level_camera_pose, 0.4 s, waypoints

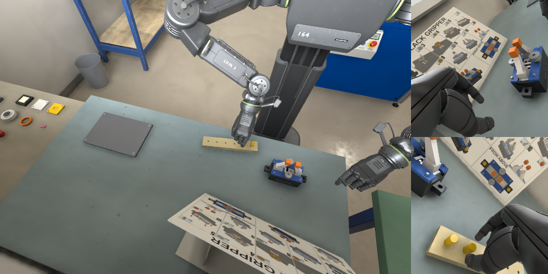R 128 634 395, 0 100 0, -38 0 -93, 13, tips 12 21 104, 13 58 106, 6 36 62, -8 34 55, -18 33 50. L 383 575 223, -21 97 -7, 87 22 44, 13, tips 12 -21 105, 13 -58 106, 5 -36 62, -9 -34 56, -18 -33 50. Base. Camera 677, -1 84 54, 100 1 0
R532658349500600500462500407013t500500500i500500500m500500500r500500500l500500500 L596644306479597493587522544013t500500500i500500500m500500500r500500500l500500500 B500500500

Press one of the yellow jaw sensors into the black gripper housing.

R532661349500600500463500407013i499500500m500500499l500500499 Lm500501499
